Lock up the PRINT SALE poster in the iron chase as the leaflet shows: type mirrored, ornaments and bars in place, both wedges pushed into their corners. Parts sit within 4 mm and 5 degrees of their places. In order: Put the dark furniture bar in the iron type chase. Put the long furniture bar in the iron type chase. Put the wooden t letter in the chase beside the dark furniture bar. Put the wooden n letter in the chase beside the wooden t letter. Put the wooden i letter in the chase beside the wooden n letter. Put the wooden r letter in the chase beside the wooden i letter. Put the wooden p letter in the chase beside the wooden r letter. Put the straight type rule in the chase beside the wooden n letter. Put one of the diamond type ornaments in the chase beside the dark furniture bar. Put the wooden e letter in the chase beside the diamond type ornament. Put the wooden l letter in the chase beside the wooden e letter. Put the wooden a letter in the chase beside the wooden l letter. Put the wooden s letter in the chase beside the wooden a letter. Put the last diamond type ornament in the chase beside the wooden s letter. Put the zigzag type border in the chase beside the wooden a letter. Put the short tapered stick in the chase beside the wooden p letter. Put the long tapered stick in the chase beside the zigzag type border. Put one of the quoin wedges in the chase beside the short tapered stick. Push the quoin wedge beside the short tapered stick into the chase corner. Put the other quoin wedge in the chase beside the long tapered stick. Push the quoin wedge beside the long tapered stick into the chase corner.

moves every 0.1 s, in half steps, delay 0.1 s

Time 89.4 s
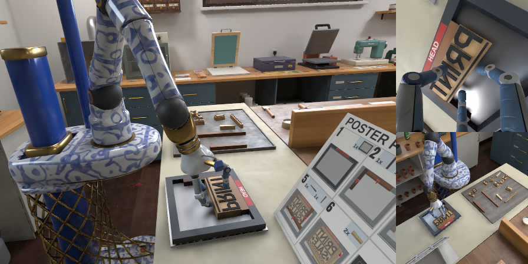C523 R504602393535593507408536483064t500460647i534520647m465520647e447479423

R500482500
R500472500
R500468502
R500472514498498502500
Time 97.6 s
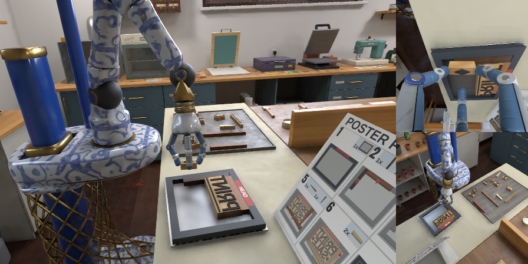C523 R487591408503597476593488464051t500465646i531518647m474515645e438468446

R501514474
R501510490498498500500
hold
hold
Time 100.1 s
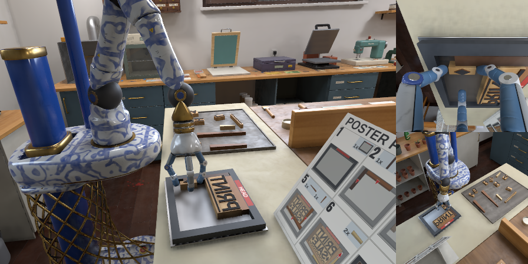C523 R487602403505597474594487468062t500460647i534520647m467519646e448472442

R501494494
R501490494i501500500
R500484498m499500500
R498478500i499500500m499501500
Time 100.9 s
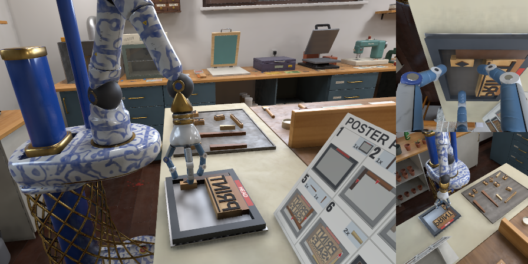C523 R487594406505597474594487468067t500458647i536521647m464521646e441469445

R504484572496508500500
R514486593496508500500
R524488608496510500500
R521492618496512500500
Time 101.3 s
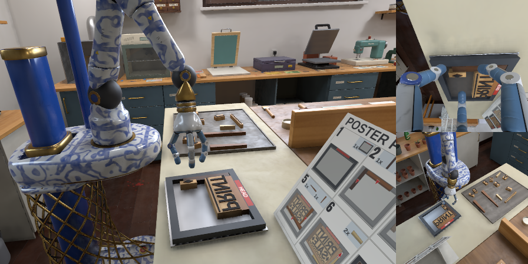C523 R490591424503596471592486462068t500458647i537521647m463521646e439467453

R514494621496510500500
R501494621498510500500
R491494620498510500500
R477494617498510500500
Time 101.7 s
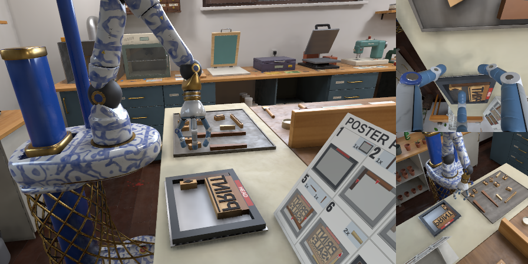C523 R490590450501594467588484456068t500458647i537521647m463521646e440467461

R467496616496510500500
R466496610496510500500
R471498604498510500500
R482504587498508500500
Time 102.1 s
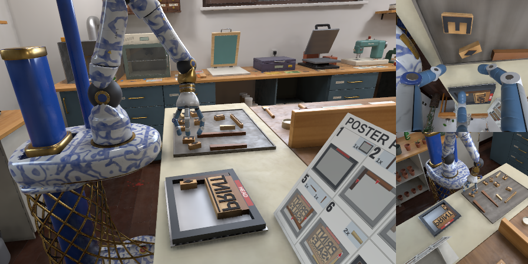C523 R483589473499593464585482451068t500458647i537521647m463521646e440467468

R489508568498506500500
R497512545e528510513
R499514524502502502500
R499510510
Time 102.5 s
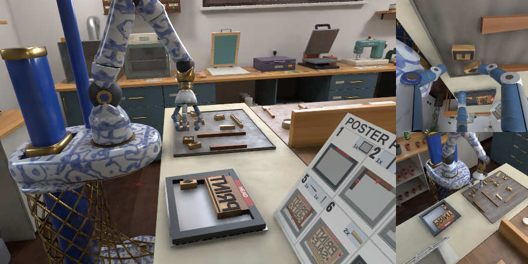C523 R482591483498593462583481448068t500458647i537521647m463521646e446470472

hold
R500500500500500500500
hold
R500502500
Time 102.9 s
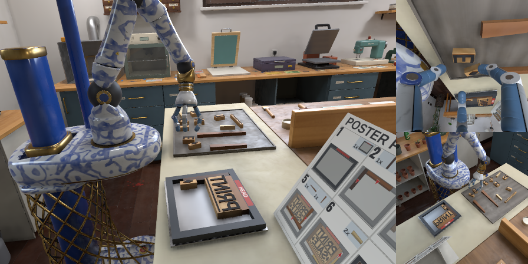C523 R482591484497593463583481448068t500458647i537521647m463521646e446470472

R502510498
R503518494
R504526496
R502530498
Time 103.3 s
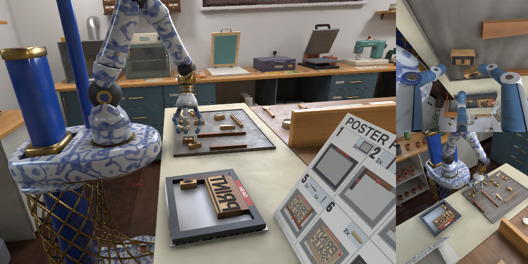C523 R482595483497593463583482448068t500458647i537521647m463521646e449471473

R500530500
R500526500t500503500i497498500m502499501
R500518500t500509500i493496500m507496501
R500512500t500512500i489494500m510494500
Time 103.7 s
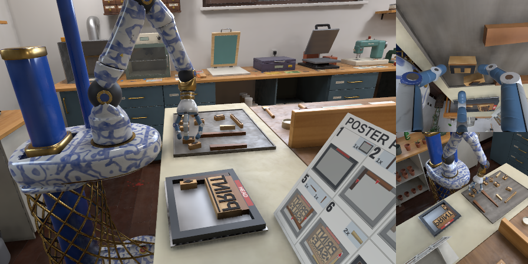C523 R482601483497593462583481448063t500461647i534520647m465520647e454474475

R500506500t500512500i489494500m511494500
Rt500502499i497497499m503499499
Ri498495498m500500499
Ri499494498
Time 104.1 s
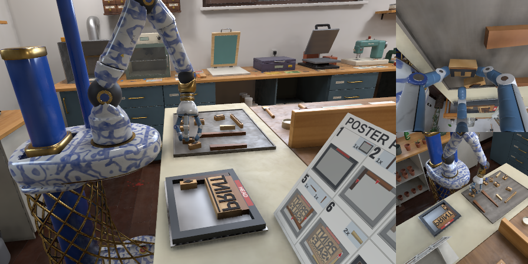C523 R482601483497593463583481448052t500465647i530520647m473516646e454474475

hold
hold
hold
R500490500
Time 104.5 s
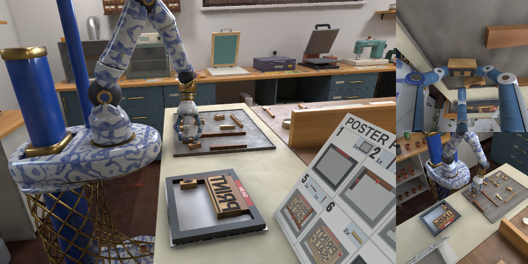C523 R482601483497593463583481448053t500464646i531519647m472516646e454474475

R500480500
R500470500
R500464498500502500500
R501468490502510496500
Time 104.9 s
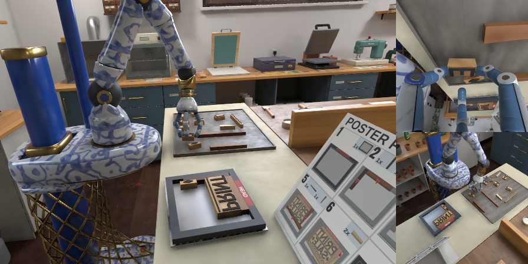C523 R482596483497593463583481448053t500464646i531518647m472516646e449471473

R502476478505520491500
R504482461509536489500
R506486447512552485500
R514490432516568480500
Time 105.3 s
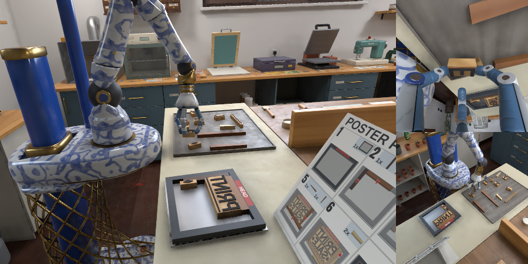C523 R483591476497595469565479427053t500464646i531518647m472516646e442468468

R521492421518582480500
R522494411520590482500
R518496407520590484500
R503498405519590488500
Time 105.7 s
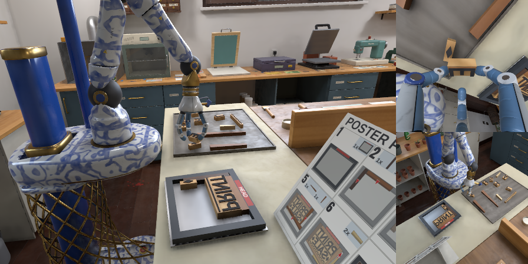C523 R488590458496599487505487401053t500464646i531518647m472516646e438466461

R491498406517592494500
R488498409518592498500
R488498411518592500500
R492498412517592506500
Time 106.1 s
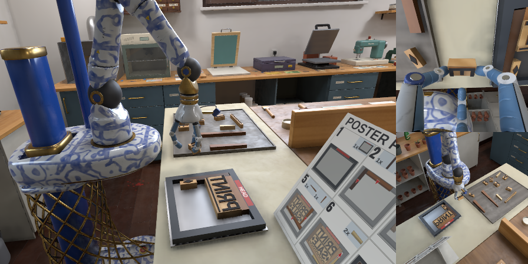C523 R486590439495600505440501420053t500464646i531518647m472516646e438467454

R498498412517590510500
R502500411518590514500e538522447
R504500411518590518500
R505500415516586520500
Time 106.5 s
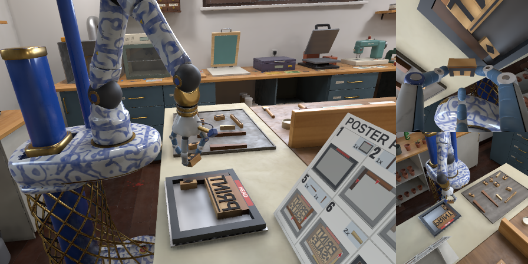C523 R486590420494597523403500475053t500464646i531518647m472516646e446471443

R503502423515578523500
R503506435512564521500
R502510449508548517500
R500514468505530511500
